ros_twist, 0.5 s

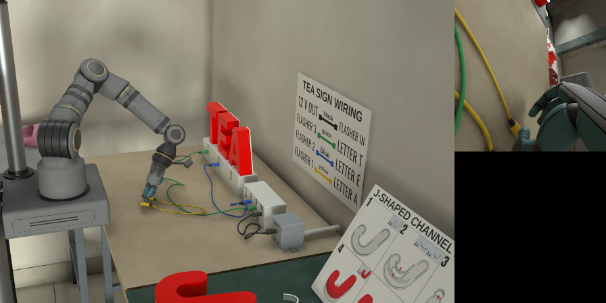R 313 46 26, -27 19 -94, -57 -82 0, 10, tips 15 23 91, 15 55 92, 5 36 62. Base. Camera -7 -1552 839, 32 87 -37, 94 -33 2

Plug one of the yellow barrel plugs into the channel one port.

twist: {linear: {x: 0.002, y: -0.002, z: -0.034}, angular: {x: 0.01, y: 0.01, z: 0.00}}
gripper: {position: 0.010}
thumb: {thumb_x: 0.000, thumb_y: 0.000, thumb_z: 0.000}
index: {index_x: 0.000, index_y: 0.000, index_z: 0.000}
middle: {middle_x: 0.000, middle_y: 0.000, middle_z: 0.000}
cmd_vel: {linear: {x: 0.000, y: 0.000}, angular: {z: 0.000}}
